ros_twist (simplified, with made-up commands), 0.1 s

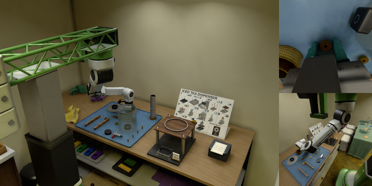R 793 138 19, 0 0 -100, -95 -32 1, 43. Base. Camera -685 -869 1073, 77 47 -42, 51 -86 -2

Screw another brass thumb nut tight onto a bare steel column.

twist: {linear: {x: 0.000, y: 0.000, z: -0.003}, angular: {x: 0.02, y: -0.03, z: 0.00}}
gripper: {position: 0.003}
cmd_vel: {linear: {x: 0.000, y: 0.000}, angular: {z: 0.00}}
